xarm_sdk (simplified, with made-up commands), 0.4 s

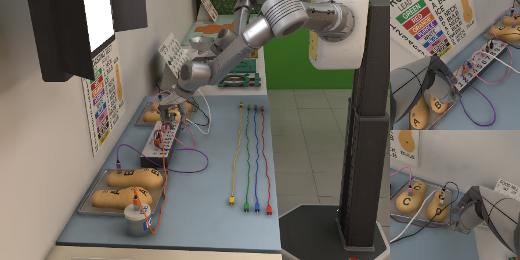R 611 -178 138, 12 17 -98, 96 -26 7, 12, tips 15 31 134, 16 71 135, 7 47 80, -11 43 71. L 632 405 162, -9 -10 -99, -96 27 6, 12, tips 15 -31 134, 16 -70 136, 7 -47 81, -11 -43 71. Base. Camera 373 1857 801, 12 -90 -41, -99 -11 -5
right.set_servo_cartesian([611.5, -178.0, 137.5, 175.8, -11.3, 75.6])
right.set_gripper_position(97)
right.move_thumb(15.3, 30.7, 134.1)
right.move_index(16.2, 70.9, 135.5)
right.move_middle(7.0, 46.6, 79.5)
right.move_ring(-10.6, 43.5, 71.1)
left.set_servo_cartesian([631.5, 405.2, 161.5, 176.4, -6.8, -105.2])
left.set_gripper_position(95)
left.move_thumb(15.3, -30.8, 134.4)
left.move_index(16.4, -69.9, 135.8)
left.move_middle(6.5, -47.3, 80.7)
left.move_ring(-10.6, -43.3, 70.9)
base.move(0.0, 0.0, 0.0)

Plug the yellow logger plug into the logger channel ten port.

right.set_servo_cartesian([565.4, -177.2, 133.1, 175.3, 4.5, 78.0])
right.set_gripper_position(98)
right.move_thumb(15.3, 30.7, 134.9)
right.move_index(16.1, 70.5, 135.4)
right.move_middle(6.9, 46.7, 79.8)
right.move_ring(-10.5, 43.5, 71.2)
left.set_servo_cartesian([574.1, 463.8, 166.3, 175.3, 9.9, -102.2])
left.set_gripper_position(96)
left.move_thumb(15.3, -30.4, 134.9)
left.move_index(15.7, -70.9, 136.1)
left.move_middle(6.4, -46.6, 80.5)
left.move_ring(-10.6, -42.6, 70.5)
base.move(0.0, 0.1, 0.0)
